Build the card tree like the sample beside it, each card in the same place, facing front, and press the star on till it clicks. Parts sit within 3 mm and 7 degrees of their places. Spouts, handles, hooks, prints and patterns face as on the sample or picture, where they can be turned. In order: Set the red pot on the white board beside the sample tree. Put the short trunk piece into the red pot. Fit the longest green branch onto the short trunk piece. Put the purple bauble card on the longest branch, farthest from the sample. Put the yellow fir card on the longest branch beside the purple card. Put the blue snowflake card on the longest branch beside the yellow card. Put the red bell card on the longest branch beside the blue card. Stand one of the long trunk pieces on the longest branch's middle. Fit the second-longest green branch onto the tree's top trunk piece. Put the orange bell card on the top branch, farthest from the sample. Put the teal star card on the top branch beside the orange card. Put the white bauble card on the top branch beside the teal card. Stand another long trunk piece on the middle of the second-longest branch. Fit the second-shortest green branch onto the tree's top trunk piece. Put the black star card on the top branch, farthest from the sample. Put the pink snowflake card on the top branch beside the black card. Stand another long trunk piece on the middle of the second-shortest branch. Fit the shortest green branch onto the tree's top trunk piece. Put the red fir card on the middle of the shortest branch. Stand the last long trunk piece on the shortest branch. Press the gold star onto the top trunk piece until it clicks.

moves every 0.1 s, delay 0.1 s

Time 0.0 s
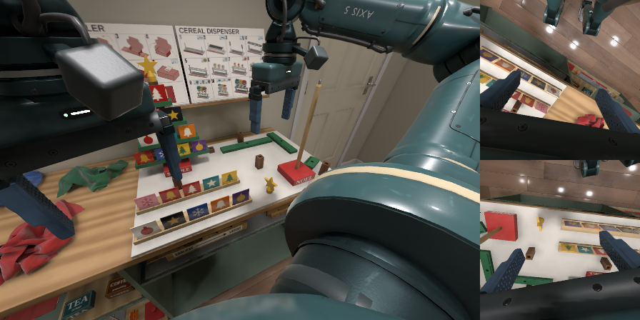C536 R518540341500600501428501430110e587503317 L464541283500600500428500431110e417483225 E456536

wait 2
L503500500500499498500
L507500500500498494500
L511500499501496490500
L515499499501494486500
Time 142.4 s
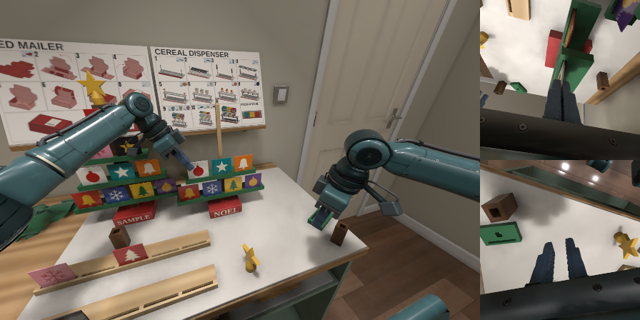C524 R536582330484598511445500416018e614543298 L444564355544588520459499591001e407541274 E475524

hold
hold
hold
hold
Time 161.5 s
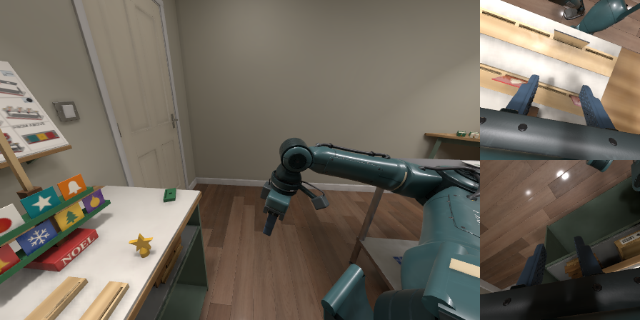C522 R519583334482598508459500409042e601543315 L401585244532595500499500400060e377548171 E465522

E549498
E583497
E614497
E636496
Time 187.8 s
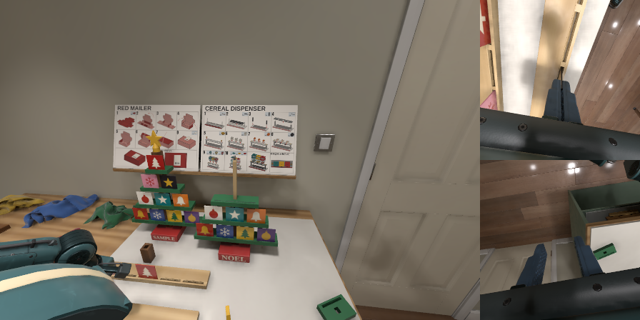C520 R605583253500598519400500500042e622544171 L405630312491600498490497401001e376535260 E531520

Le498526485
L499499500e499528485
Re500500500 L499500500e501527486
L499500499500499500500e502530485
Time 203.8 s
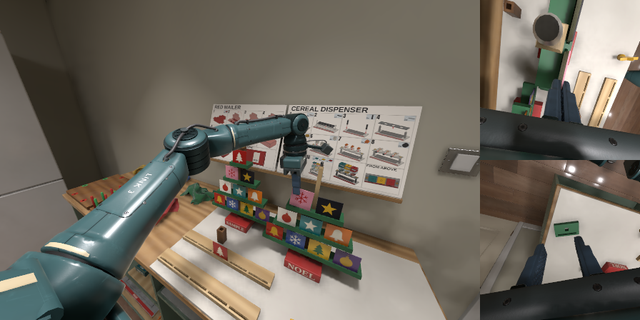C520 R605583253500598519400500500042e623543171 L544571362511599494448500414001e472525332 E531520

L500504501
L500504501
L500504500
L500505500
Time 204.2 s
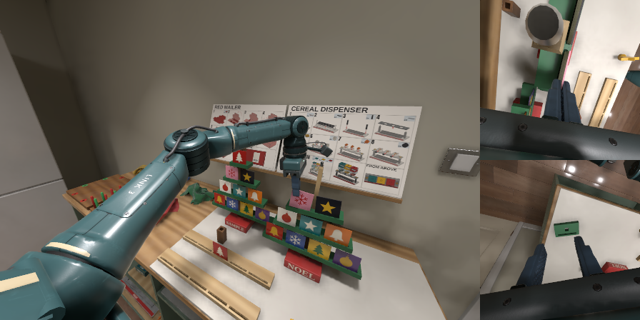C520 R605583253500598519400500500042e623543171 L544573362511599493448500414001e471526332 E531520

L500505500
L500505500
hold
hold
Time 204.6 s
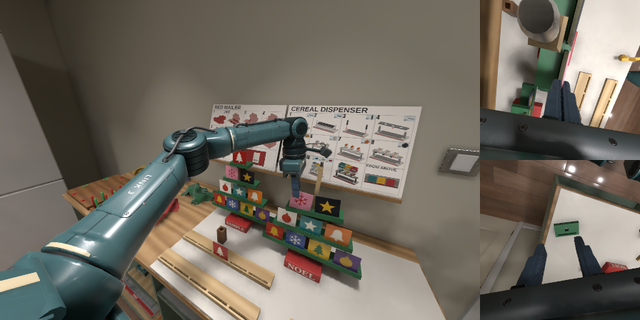C520 R605583253500598520400500500042e623543171 L544573363512599494448501414001e471526332 E531520

L501499500
L501494500
L500489500
L500487500
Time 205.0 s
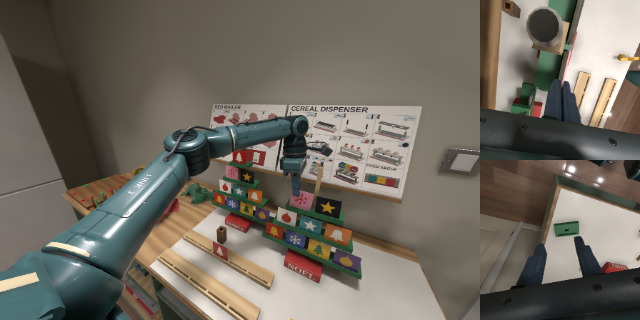C520 R605583253500598519400500500042e622543171 L544571362511599493448500414001e471526332 E531520

L500491500
hold
hold
hold
L501503500499501498500
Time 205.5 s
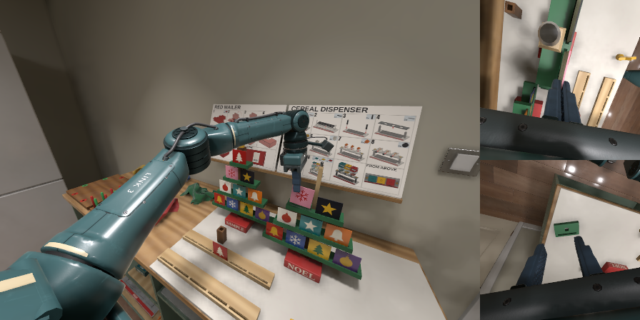C520 R605583253500598519400500500042e622543171 L544568362511599494448500414001e472524331 E531520

L501505500498502496500
L500506501
L500505500
L501505500
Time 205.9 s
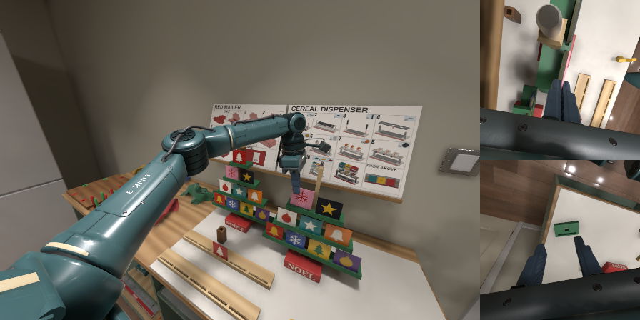C520 R605583253500598519400500500042e623543171 L544571362514599492447500415001e470526332 E531520

L500504500
L500503500
L500504500
L500505500
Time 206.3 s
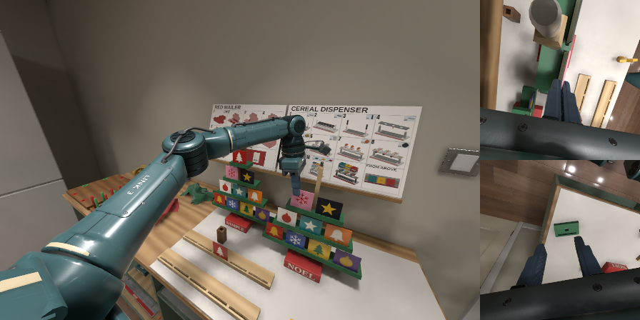C520 R605583253500598519400500500042e623543171 L544572362514599491447500415001e470527333 E531520

L499505500
L499503500
L500501500
hold
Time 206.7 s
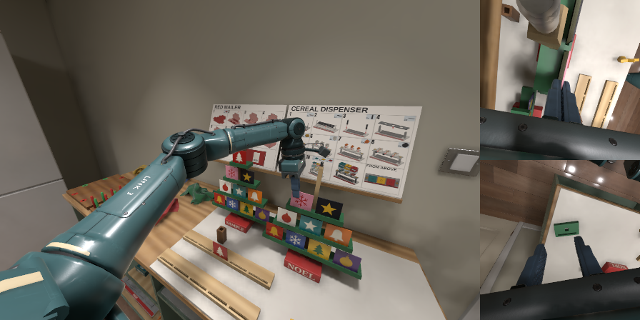C520 R605583253500598519400500500042e623543171 L544573362514599492447501415001e470527333 E531520

hold
L500501500
L500502500
hold
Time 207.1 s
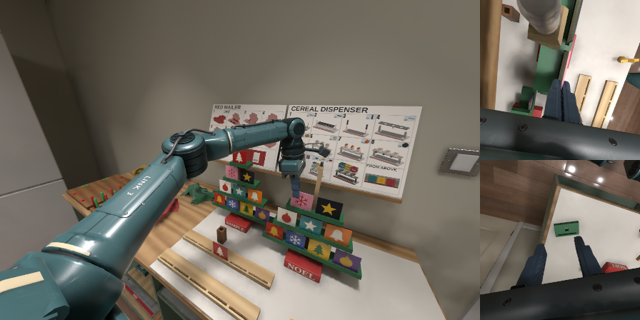C520 R605583253500598519400500500042e623543171 L544573362515599492447501415001e470527333 E531520

L500502500500500500517
hold
hold
hold
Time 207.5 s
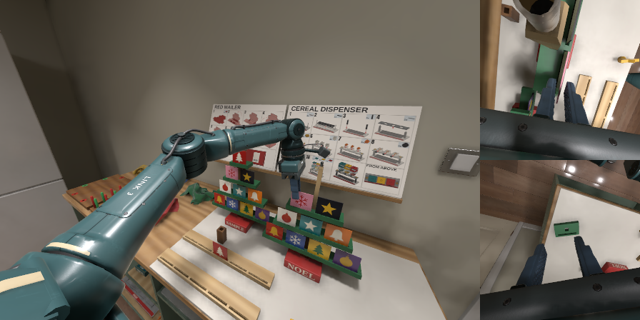C520 R605583253500598519400500500042e622543171 L544574362515599491447501415018e469528333 E531520

L500497500
L500486500
L499474500500500500534e505485495
L495472500501500502500
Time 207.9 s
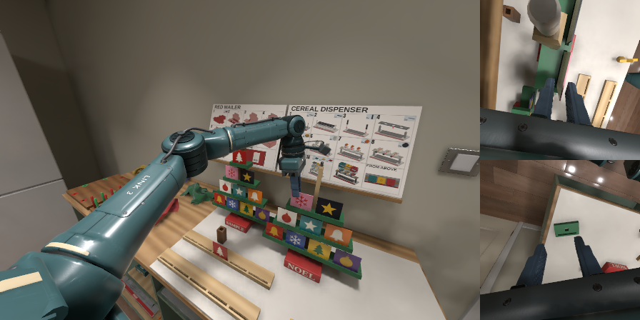C520 R605583253500598519400500500042e622543171 L544568362515599491447500415023e470525332 E531520

L489478501502500503500
L474492504503500505500
L458503506504500507500
L449513507505500508500
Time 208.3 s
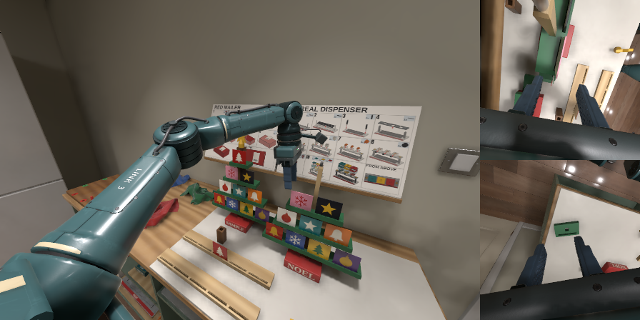C520 R605583253500598519400500500042e622543171 L533564364507600496447500415052e463521332 E531520

L448519506506500509500e459499503
L451527504507500512500
L454533503508499514500
L459538503509499515500
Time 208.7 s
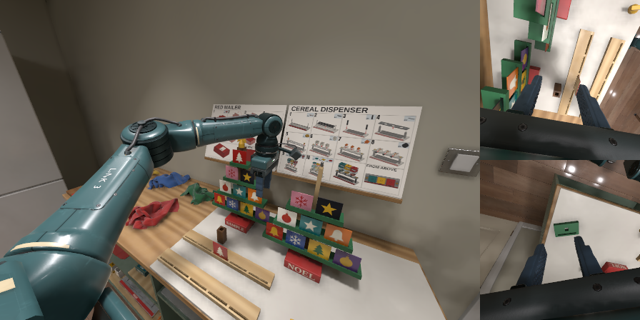C520 R605583253500598519400500500042e622543171 L512575365491599506447500415052e448522333 E531520

L463541502509500515500
L466544501509500515500e492508502
L469546502510500516500e499510503
L473548505510499516500e507512504
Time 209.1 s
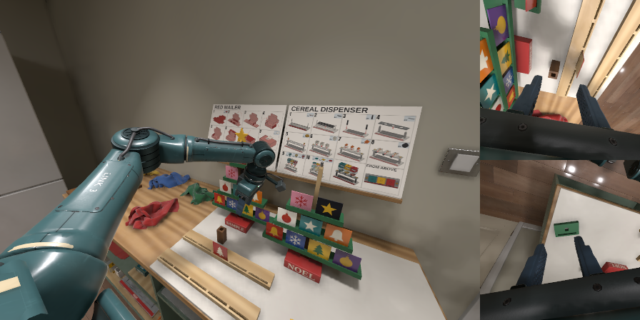C520 R605583253500598519400500500042e623543171 L497593366469593520447500415052e444526334 E531520

L477548509509499515500e513515505
L479546517509500514500e518519506
L481544524508500514500e517530507
L484538525507500512500e516532506
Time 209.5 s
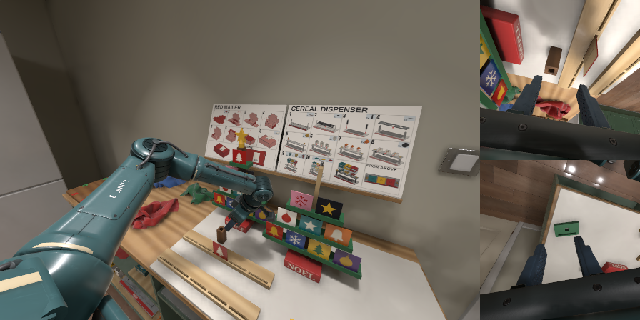C520 R605583253500598520400500500042e622543171 L487613373450581531448500415052e450535337 E531520

L488530522506500509500e514529504
L494516513504500505500
L498505504
hold
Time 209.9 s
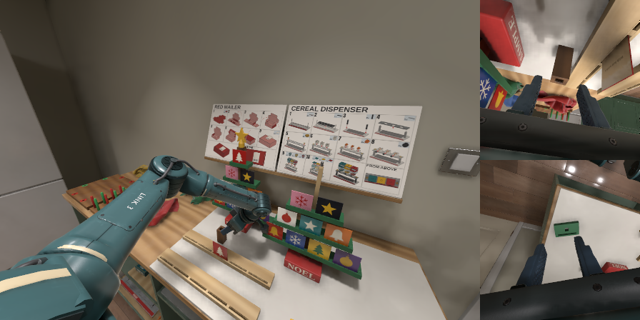C520 R605583253500598519400500500042e622543171 L484621379443574535448500415052e454543337 E531520

hold
L494507504499500501500
L487514508499500502500e495513501
L484518509499500502500e490518501
L485517509
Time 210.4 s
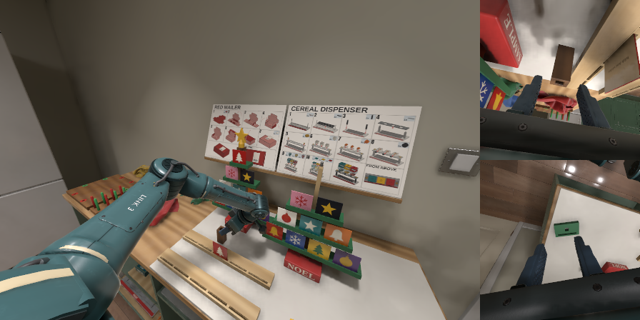C520 R605583253500598520400500500042e622544171 L481625381441573535448498415052e452548338 E531520

L488514507
L492510505
L496505502
L498502501
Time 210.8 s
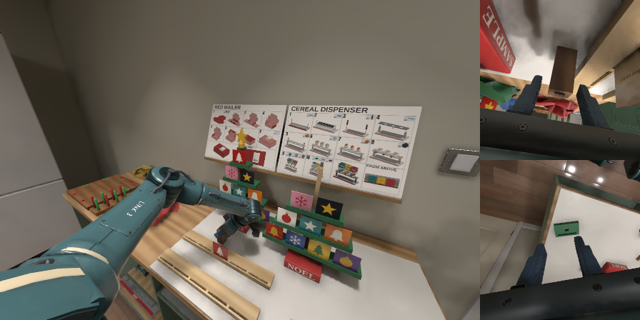C520 R605583253500598519400500500042e622543171 L476630384441573534447498415052e451551338 E531520

hold
L500500500500500500460
L501500500500500500460
L501500500500500500460
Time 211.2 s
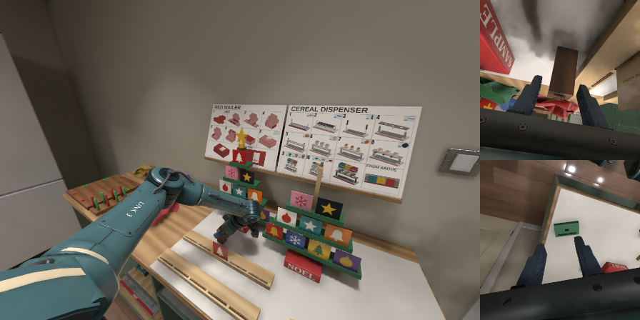C520 R605583253500598519400500500042e622543171 L476630384441573534447498415047e450551338 E531520

L500500499500500500460
L500500499500500500467
hold
hold
